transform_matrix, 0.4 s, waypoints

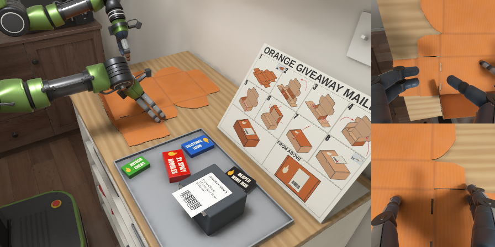R 589 -128 19, 52 2 -86, 10 -99 4, 126, tips 0 -76 146, 12 74 147, -12 74 146. L 591 125 95, 10 -7 -99, -11 -99 6, 47, tips 0 33 129, 12 -32 130, -12 -31 131. Base. Camera 331 -964 624, 34 71 -62, 90 -43 1
right matrix: 0.849 0.103 0.518 0.589 0.109 -0.994 0.019 -0.128 0.517 0.040 -0.855 0.019; gripper: 0.126; thumb: 0.000 -0.076 0.146; index: 0.012 0.074 0.147; middle: -0.012 0.074 0.146
left matrix: 0.989 -0.111 0.096 0.591 -0.105 -0.992 -0.073 0.125 0.103 0.062 -0.993 0.095; gripper: 0.047; thumb: 0.000 0.033 0.129; index: 0.012 -0.032 0.130; middle: -0.012 -0.031 0.131
base: 0.000 0.000 0.000

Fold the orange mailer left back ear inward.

right matrix: 0.855 0.114 0.505 0.587 0.137 -0.991 -0.010 -0.129 0.499 0.077 -0.863 -0.003; gripper: 0.118; thumb: 0.000 -0.064 0.149; middle: -0.012 0.055 0.152
left matrix: 1.000 -0.008 -0.001 0.642 -0.008 -0.996 -0.090 0.145 -0.001 0.090 -0.996 0.059; index: 0.012 -0.032 0.131; middle: -0.012 -0.032 0.131
